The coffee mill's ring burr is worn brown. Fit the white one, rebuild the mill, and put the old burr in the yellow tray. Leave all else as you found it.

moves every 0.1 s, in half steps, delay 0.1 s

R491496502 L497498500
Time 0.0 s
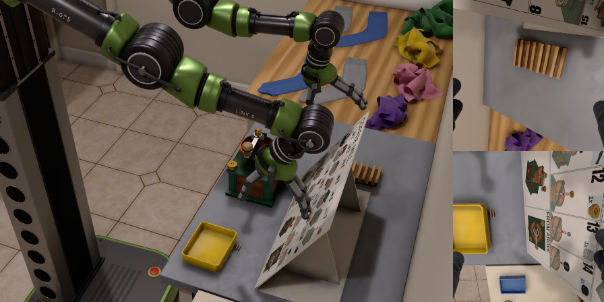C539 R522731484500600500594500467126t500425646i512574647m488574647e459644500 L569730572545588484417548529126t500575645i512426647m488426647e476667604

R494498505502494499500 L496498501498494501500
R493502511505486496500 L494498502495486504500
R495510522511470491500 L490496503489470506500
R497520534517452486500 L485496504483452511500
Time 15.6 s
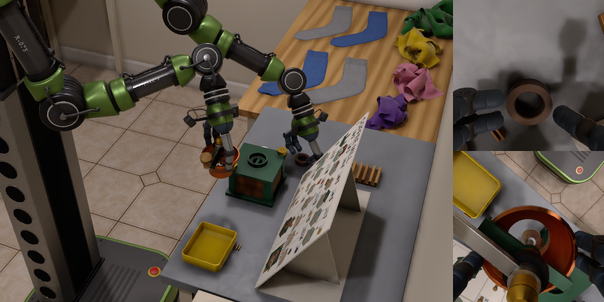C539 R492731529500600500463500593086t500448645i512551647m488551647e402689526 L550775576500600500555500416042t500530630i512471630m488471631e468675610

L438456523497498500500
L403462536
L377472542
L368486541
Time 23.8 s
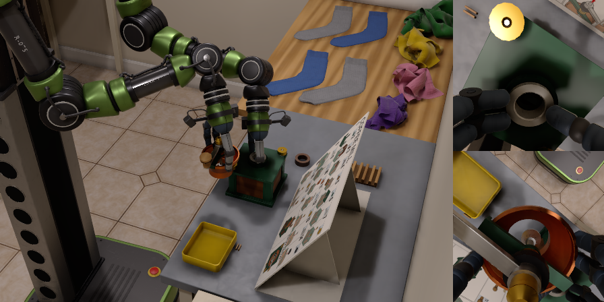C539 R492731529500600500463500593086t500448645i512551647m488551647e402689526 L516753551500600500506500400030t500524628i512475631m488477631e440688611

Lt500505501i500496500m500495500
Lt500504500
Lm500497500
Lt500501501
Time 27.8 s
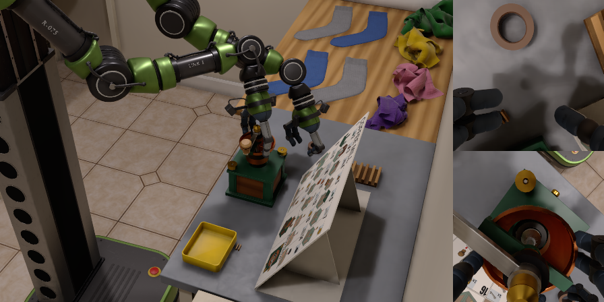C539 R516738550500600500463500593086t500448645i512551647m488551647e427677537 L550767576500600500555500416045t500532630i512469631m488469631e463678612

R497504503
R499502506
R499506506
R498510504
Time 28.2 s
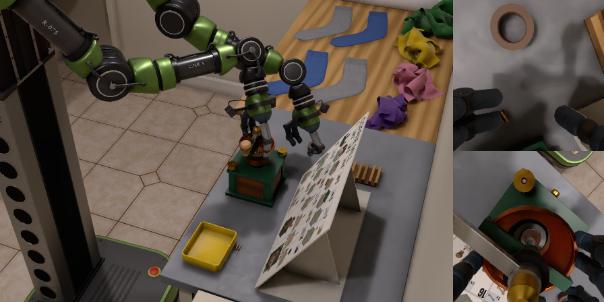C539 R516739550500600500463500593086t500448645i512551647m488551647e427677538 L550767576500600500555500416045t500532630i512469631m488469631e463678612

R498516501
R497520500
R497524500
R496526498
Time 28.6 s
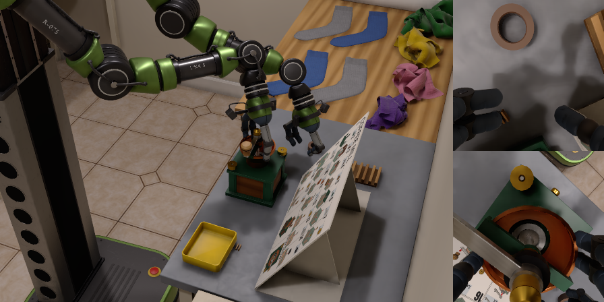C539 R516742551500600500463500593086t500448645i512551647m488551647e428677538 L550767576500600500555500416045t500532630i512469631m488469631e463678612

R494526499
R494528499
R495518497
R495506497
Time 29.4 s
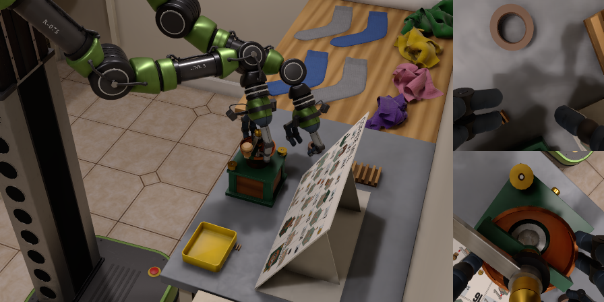C539 R516743551500600500463500593086t500448645i512551646m488550646e428677538 L550768576500600500555500416045t500532630i512469631m488469631e464678612

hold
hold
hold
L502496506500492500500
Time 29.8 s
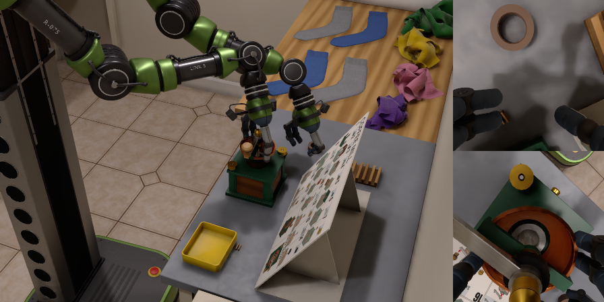C539 R516742551500600500463500593086t500448645i512551646m488550646e428677538 L550767576500600500555500416045t500532630i512469631m488469631e463678612

L509498514500484500500
L521498529502468499500
L532498541502452499500
L539496551502442499500
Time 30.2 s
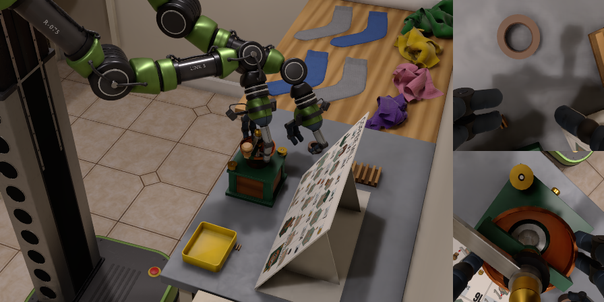C539 R516742551500600500463500593086t500448645i512551646m488550646e428677538 L553768578499600500563501422045t500532630i512469631m488469631e464678612

L543496555500436497500
L539494551500442497500
L532494541500454497500
L517496527499470498500
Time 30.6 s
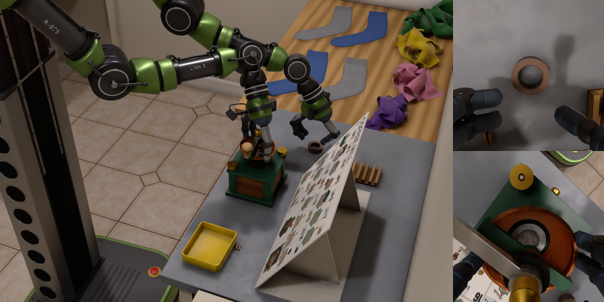C539 R516742551500600500463500593086t500448645i512551646m488550646e428677538 L559768587500600500585500447045t500532630i512469631m488469631e466677613

hold
L499496506500492500500
hold
hold
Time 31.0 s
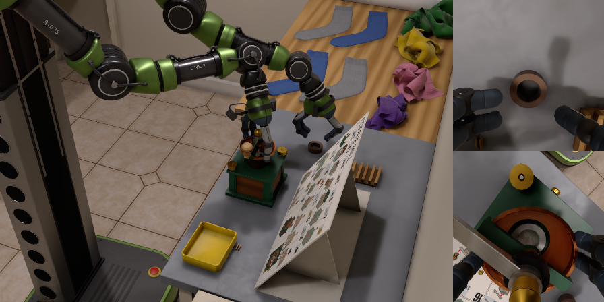C539 R516742551500600500463500593086t500448645i512551646m488550646e428677538 L561768590500600500590500456045t500532630i512469631m488469631e468676614

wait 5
L494496499
hold
hold
hold
R496496498t500530497i500476498m500476498 L494502499
Rt500510500i500492500m500492500 L494512499
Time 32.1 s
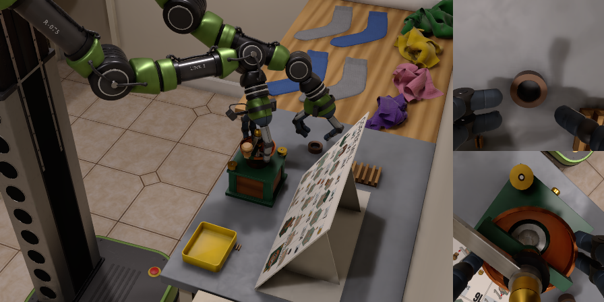C539 R516742551500600500463500593086t500448645i512551646m488550646e428677538 L561767590500600500590500456045t500532630i512469631m488469631e468676614

R496498498t500499500i500501500m500501500 L494526499
Rt500498500i500502500m500502500 L494536499
R496492498t500497500i500503500m500503500 L496538498
R496480498t500497500i500504500m500504500 L496534498
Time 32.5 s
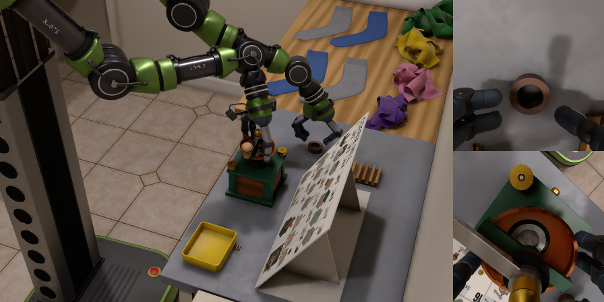C539 R516742551500600500463500593091t500445645i512553646m488553646e428677538 L561772590500600500590500456045t500532630i512469631m488469631e470674613

R496456498t500490500i500509500m500510500 L496522501
R496430498t500492500m500508500 L496512501
R497408490503502497500t500495500
R497392477507502496500i500502500
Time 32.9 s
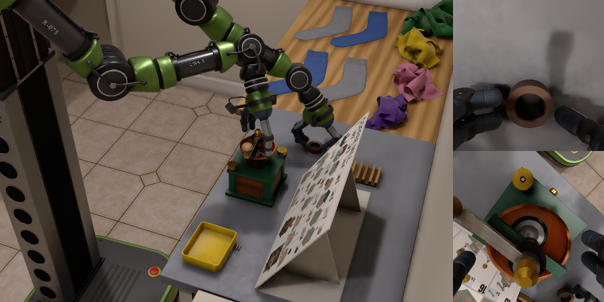C539 R516735551500600500463500593107t500437645i512561646m488561646e428677538 L561776590500600500590500456045t500532630i512469631m488469631e477669612

R499388449515504493500
R502388418522504489500
R505394390528506484500
R508396371533506480500
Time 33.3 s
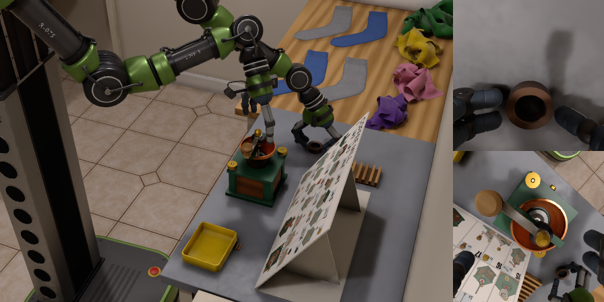C539 R517718543504600508465494593108t500437645i512562646m488562646e426679534 L561776590500600500590500456045t500532630i512469631m488469631e478668612

R508398361536506478500
R508402359536506478500
R508408369533506478500
R505420384527506480500
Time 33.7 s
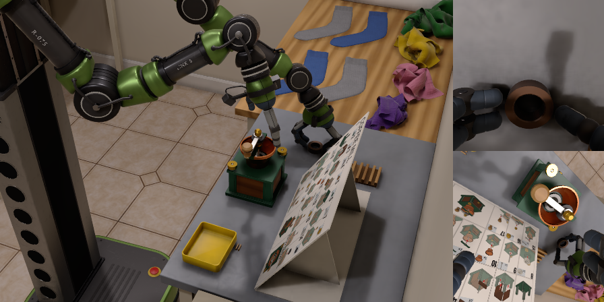C539 R519702522516595527466479592108t500437645i512562646m488562646e424681523 L561776590500600500590500456045t500532630i512469631m488469631e478668612

R504440417521504485500
R501460445512502490500 Lt500496500i500504500m500505500
Lt500495500i500505500
R498490488503500497500 Lt500495500i500505500m500506500
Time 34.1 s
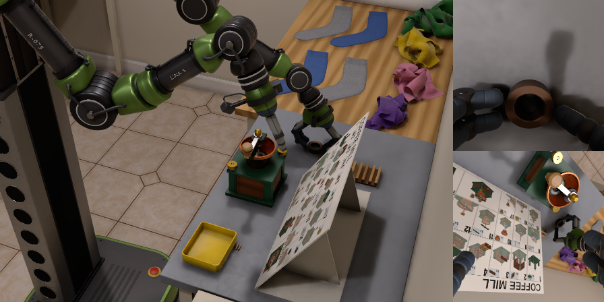C539 R520693509524590537466472590108t500437645i512562646m488562646e425680515 L561776590500600500590500456042t500530630i512471631m488471631e478668612

R497496497 Lt500495500i500505500m500506500
Lt500499500i500505500m500506500
Li500501500m500501500
Lt500496498i500502499m500503498
Lt500495498m500502498
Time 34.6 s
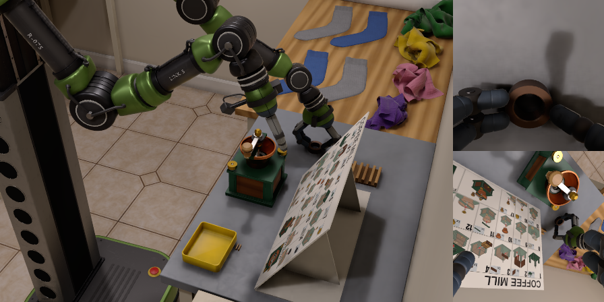C539 R520692508525589538466471590108t500437645i512562646m488562646e426680514 L561776590500600500590500456035t500528630i512475631m488476632e477668612

Lt500494498i500503499
Lm500503499
Lt500497499
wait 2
Lt500496499i500504499m500504499
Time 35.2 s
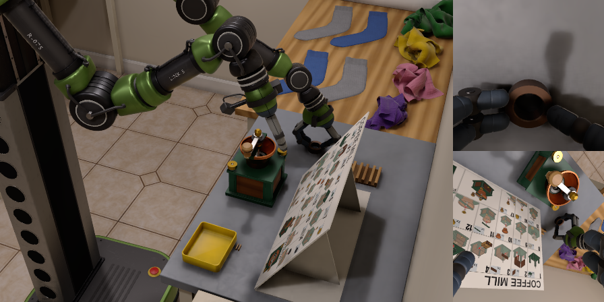C539 R520692508525589538466471590108t500437645i512562646m488562646e426680514 L561776590500600500590500456032t500524628i512475631m488476631e477668612

hold
R500500500 Lt500496499i500505498m500505498
hold
Lt500495498m500506497
hold
R498498501 Lt500493497i500507497m500507497
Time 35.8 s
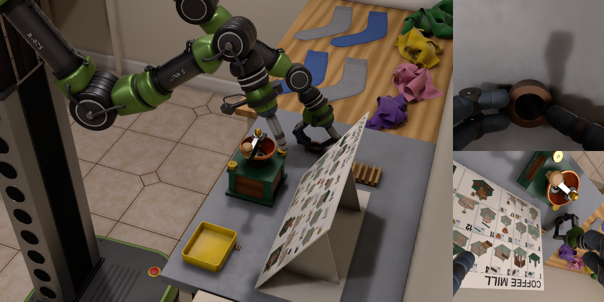C539 R521693508525589538466471590108t500437645i512562646m488562646e426680514 L561776590500600500590500456030t500523628i512475631m488477631e477668612

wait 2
L494490499t500492497i500508497m500508497
L490482500500502500500
L474468500500510500500
L456454503500518500500
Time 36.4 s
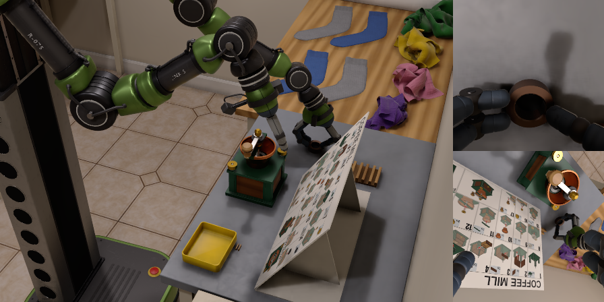C539 R521693508525589538466471590108t500437645i512562646m488562646e426680514 L561775589500600500590500455030t500524628i512476630m488477631e475670612

L422440502500532500500
L390430502502546499500
L369424499500558500500t500490496
L359418492500564500500
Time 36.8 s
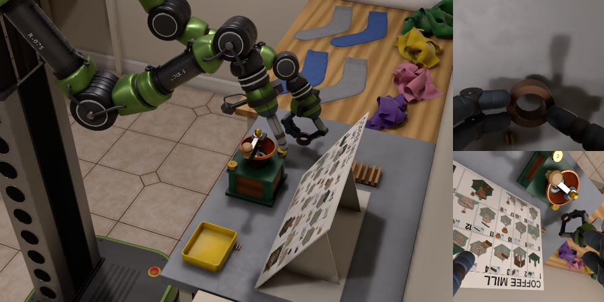C539 R521693508525589538466471590108t500437645i512562646m488562646e426680514 L549766590500600500580500440030t500524629i512476630m488477631e457682616

L359412484500566500500
L363408476498566501500
L370406465498564501500
L375404455500562503500
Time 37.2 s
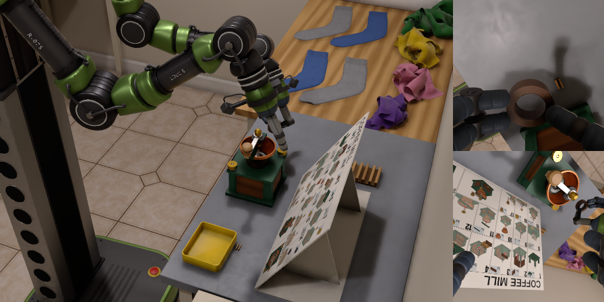C539 R521693508525589538466471590108t500437645i512562646m488562646e426680514 L528753587501600500555500416030t500524629i512476630m488477631e435690621

L381404440500560503500
L386406428500554503500
L393414412500548503500
L402422397500540503500
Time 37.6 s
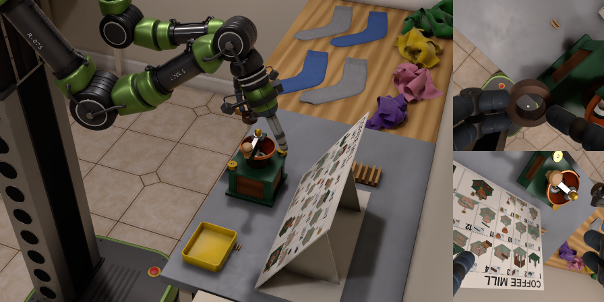C539 R521693508525589538466471590108t500437645i512562646m488562646e426680514 L509738578501600500526500404030t500524629i512476630m488477631e423691623

L412438381500532503500
L422454368498522501500
L433478356
L440498349
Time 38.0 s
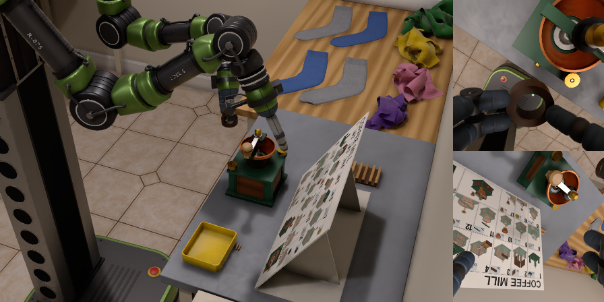C539 R521693508525589538466471590108t500437645i512562646m488562646e426680514 L496728559501600501510500400030t500524629i512476630m488477631e422691622

L451522346498498501500
L461538346498494501500
L468556348498490501500
L473570354497486500500
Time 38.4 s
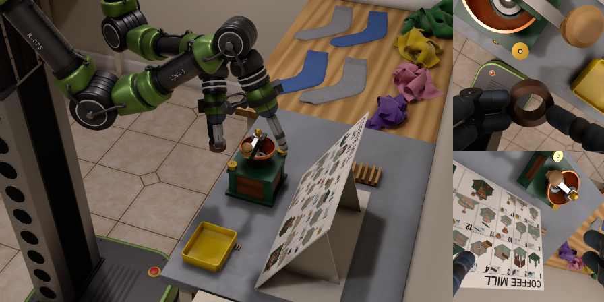C539 R521693508525589538466471590108t500437645i512562646m488562646e426680514 L489732536500600501510501401030t500524629i512476630m488477631e426691615

L478582357497484500500
L482590362497484500500
L486598367499484498500
L488602372499486498500t500490494i500507498
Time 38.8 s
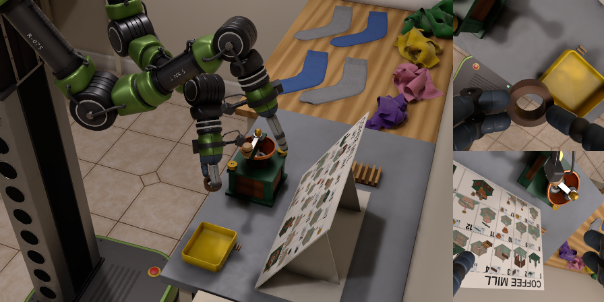C539 R521693508525589538466471590108t500437645i512562646m488562646e426680514 L486744513499600501519501402030t500524629i512476630m488477631e432688603

L489596390497486497500
L493582407496488498500
L493558435
L497534461
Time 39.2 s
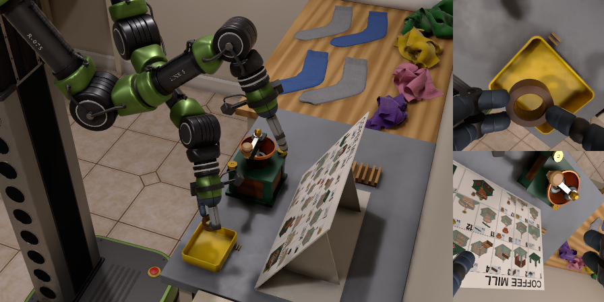C539 R521693508525589538466471590108t500437645i512562646m488562646e426680514 L485759496500600501526501403030t500524628i512476631m488477631e438681587

L497516484
hold
Lt500493497i500505498m500506497
hold
